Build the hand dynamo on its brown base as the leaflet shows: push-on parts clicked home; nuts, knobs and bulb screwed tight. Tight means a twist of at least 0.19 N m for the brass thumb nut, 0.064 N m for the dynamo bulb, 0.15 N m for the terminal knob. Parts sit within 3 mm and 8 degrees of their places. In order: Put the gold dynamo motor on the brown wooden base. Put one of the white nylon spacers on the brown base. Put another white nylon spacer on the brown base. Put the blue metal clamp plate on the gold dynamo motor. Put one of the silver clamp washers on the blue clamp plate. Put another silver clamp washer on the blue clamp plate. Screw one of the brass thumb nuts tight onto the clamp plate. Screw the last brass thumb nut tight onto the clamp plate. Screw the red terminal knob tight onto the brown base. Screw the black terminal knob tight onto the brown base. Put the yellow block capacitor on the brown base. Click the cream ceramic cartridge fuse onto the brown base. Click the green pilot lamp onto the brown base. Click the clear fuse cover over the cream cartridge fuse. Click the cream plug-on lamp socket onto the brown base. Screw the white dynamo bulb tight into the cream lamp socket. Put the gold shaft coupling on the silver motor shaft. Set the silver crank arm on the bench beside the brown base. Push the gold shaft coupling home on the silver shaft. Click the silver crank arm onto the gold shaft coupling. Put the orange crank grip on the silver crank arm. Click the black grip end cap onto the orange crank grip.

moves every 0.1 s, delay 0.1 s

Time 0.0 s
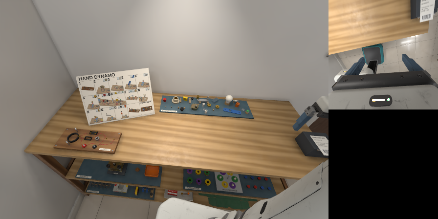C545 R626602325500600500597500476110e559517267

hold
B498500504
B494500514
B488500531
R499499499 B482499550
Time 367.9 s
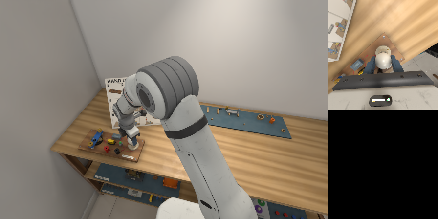C545 R457665358500600500558500419044e500542307

R500500499500562500500
R500500499500561500500
R500500499500559500500
R500500499499545500500
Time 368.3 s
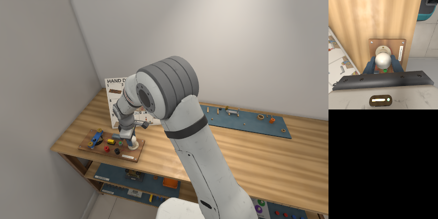C545 R457665358500600501476501403044e500542306

R500500499499524500500
hold
hold
hold
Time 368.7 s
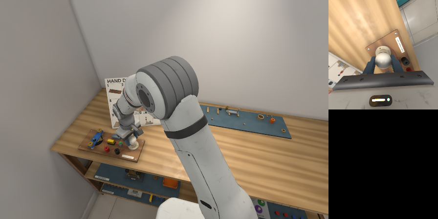C545 R457665358500600500439500421044e500542306

R500500499500499500507
hold
hold
hold
R500500501499495500500
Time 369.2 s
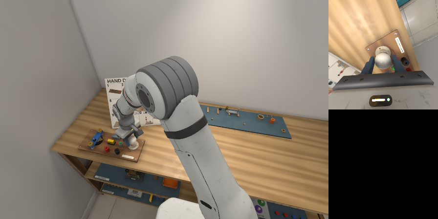C545 R457665358500600501439500421051e500542306

R500500501499485500500
R500500500500472500500
R500499500500459500500
R500499500500452500500
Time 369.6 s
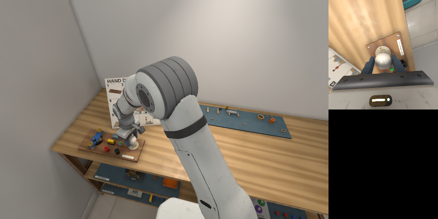C545 R457665358500600500456500410051e500542307

R500500500500449500500
R500500500500448501500
R500499500500448501500
R500499500500448500500
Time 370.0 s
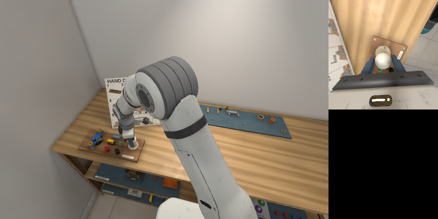C545 R457665358500600500524500403051e500542307

R500500500500448500500
R500500500500449500500
R500500500500452500500
R500500500500463500500
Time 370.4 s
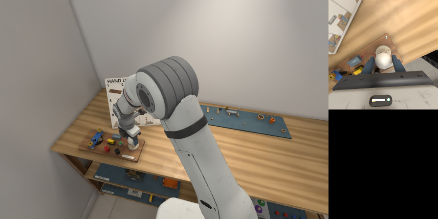C545 R457665358500600500582500443051e500542307

R500500499500481500500
R500500500500494500500
hold
R500500500
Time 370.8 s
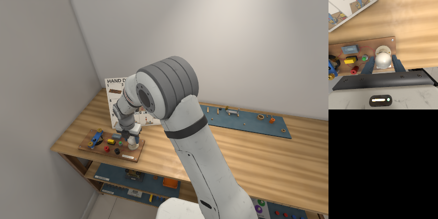C545 R457665358500600500596500474051e500542307

R500500500500501500497
hold
R500499500500500500500
R500500500500500500497
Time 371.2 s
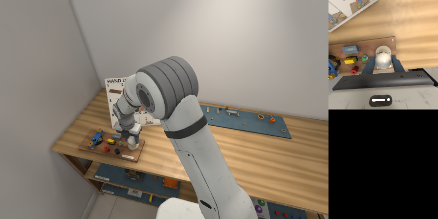C545 R457665358500600500596500473048e500542307

hold
R500500500500500500497
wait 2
R500500500500502500500
R500500500500512500500
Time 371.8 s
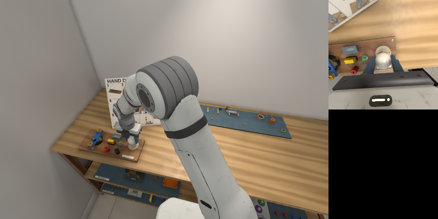C545 R457665358500600500596500473044e500542307

R500500500500525500500
R500500500500541500500
R500500500500554500500
R500500500500560500500
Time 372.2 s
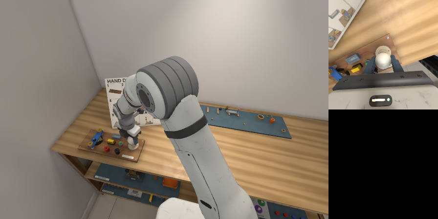C545 R457665358500600500577500436044e500542307

R500500499500561500500
R500500499500559500500
R500500499500554500500
R501500500500537500500
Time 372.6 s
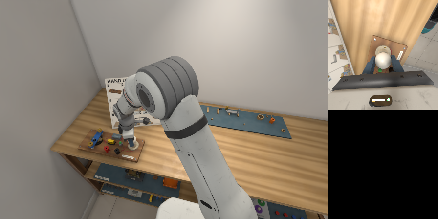C545 R457665358499600500506500400045e500542306

R501500500500519500500
R500500500499508500500
R500500500500504500500
R500500500500503500500
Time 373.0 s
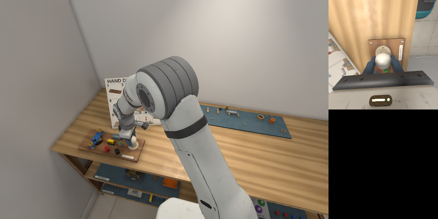C545 R457665358500600500480500402044e500542307

hold
hold
R500500500500501500508
hold
hold
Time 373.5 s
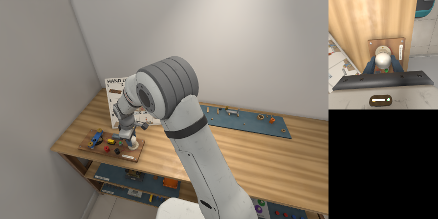C545 R457665358500600500479500402044e500542307

hold
R500498500
R500490500
R500480500
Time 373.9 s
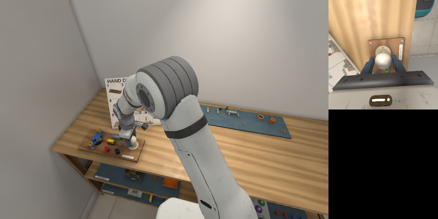C545 R457665358500600500478500402052e500542307

R502469501500499500500
R507462503500498499500
R521464510501494499500
R536471518502490499500
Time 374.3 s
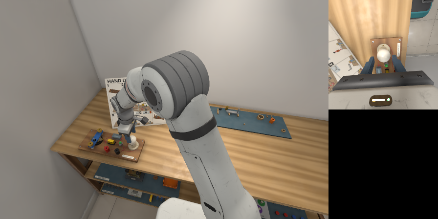C545 R459654358500600500479500402052e504537303

R547483523502487499500
R552492525501485499500
R553499526501485499500
R553501526502485499500
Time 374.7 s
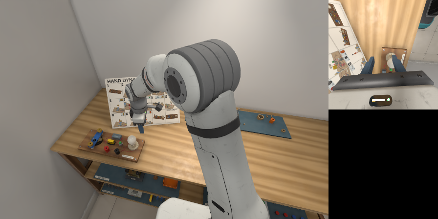C545 R476646367501600503496503400052e514532302

R553503525502485498500
R553503525502485498500
R553504526502486498500
R553504526502486498500
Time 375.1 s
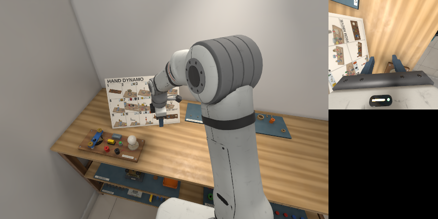C545 R497647377501600505517505402052e523532306

R552504526502485498500
R552504526502485498500
R553505526502485498500
R553506526502486497500
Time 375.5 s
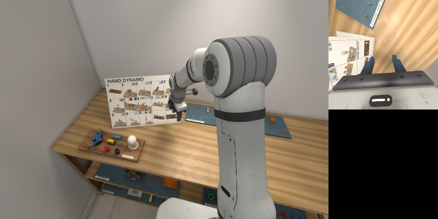C545 R518648387502600508537507407052e532534311

R552505525502486497500
R552505525502485497500
R553505525502485497500
R553506526501485497500
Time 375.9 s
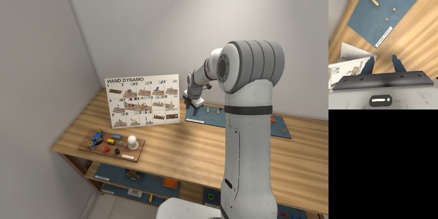C545 R540650398504599511555507417052e541537317

R552506526501486497500
R552506525501486497500
R552506525502486497500
R553506525502485497500
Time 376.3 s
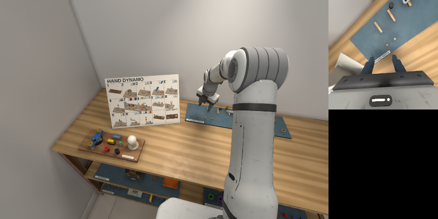C545 R561653408505599513571506430052e550544324

R553507525502485497500
R552508526501486497500
R552509526502486497500
R551510525502486496500
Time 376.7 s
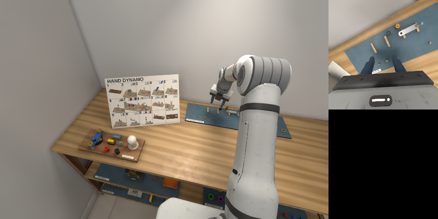C545 R583656419505599516584504446052e561553331

R548513522502487496500
R541516519501489497500
R528518514501492498500
R515517508
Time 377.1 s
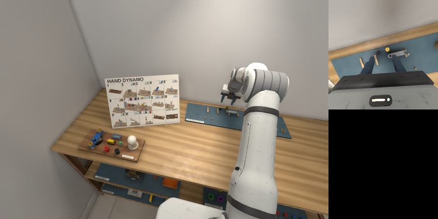C545 R602661428506598519593501463052e571566337

R504510503501498499500
R501503500
hold
hold
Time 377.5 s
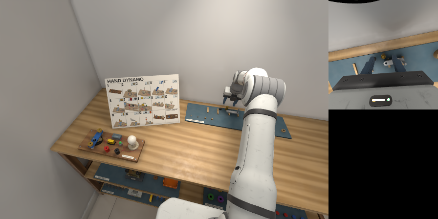C545 R606666430507598520594500467052e573571339

hold
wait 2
R499505500500500500478
R499511500
R499517500
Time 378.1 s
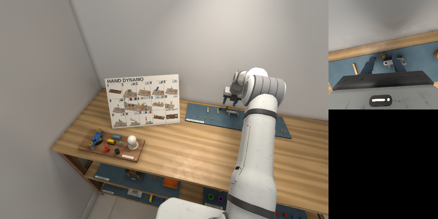C545 R606666430507598520594500467052e573571339

R500518500
R500517500
R500513500
R500508500
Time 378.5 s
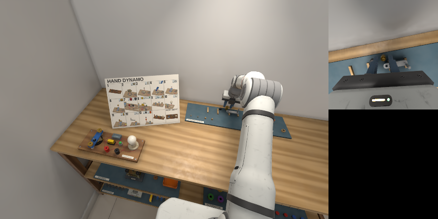C545 R606673430507598520594500467030e574574340

hold
hold
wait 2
R500499499500500500470
hold
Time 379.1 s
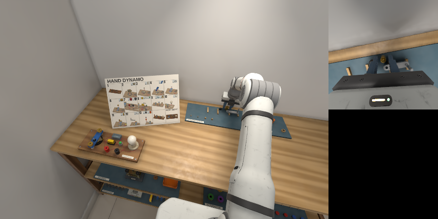C545 R606675430507598520594500467030e574576341

hold
R500500500
hold
hold
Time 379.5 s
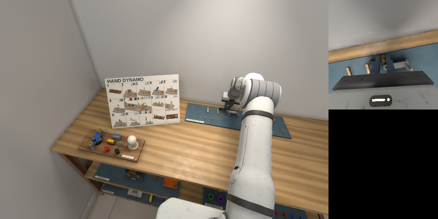C545 R606675430507598520594500467015e574575341

R500499500
R499491500
R496482499
R483475495500499500500
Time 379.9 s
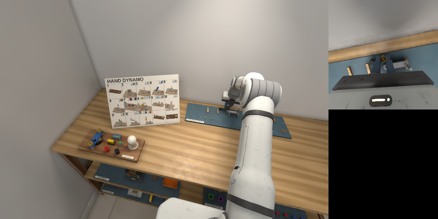C545 R606673430507598520594500467014e574575340

R468474490499497500500
R454478486499495500500
R448483484499495500500
R445489483500494500500
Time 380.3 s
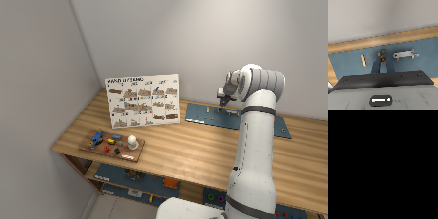C545 R592664426506598519596500471014e568564337

R444491483500494500500
R444493482499494501500
R444494482499495501500
R444495482499494501500
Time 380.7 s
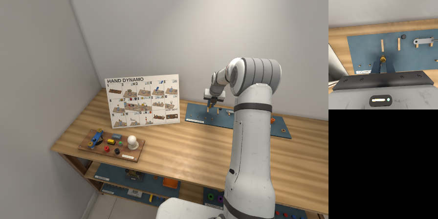C545 R569661419504598520598500479014e556553332

R444495481500494500500
R444495481500494500500
R444495481500495500500
R444496482499495501500
